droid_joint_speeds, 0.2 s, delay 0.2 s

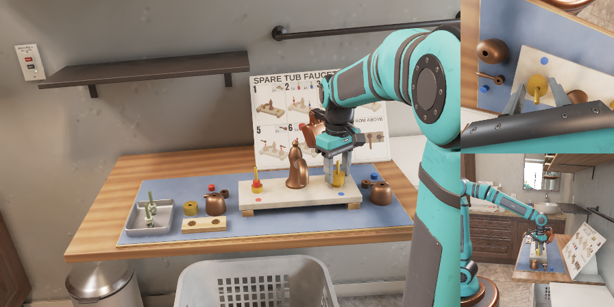R joints 7 -5 118 0 67 -30, 571 -63 842, 0 0 -100, -40 92 0, 48. Camera -289 292 1364, 90 -8 -44, -14 -99 -9

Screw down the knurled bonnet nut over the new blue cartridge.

[0.00, 0.00, 0.00, 0.01, 0.01, 1.57, 0.75]
